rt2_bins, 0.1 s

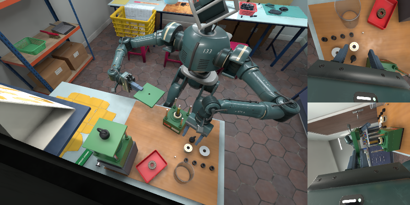R 478 -121 248, -4 100 -1, 0 -1 -100, 9. L 512 223 160, 40 -1 -92, -3 -100 0, 61. Base. Camera 823 243 816, -46 -37 -81, -61 79 -1

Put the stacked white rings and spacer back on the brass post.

0 128 128 128 128 128 128 255 130 131 111 128 128 129 114 128 128 128
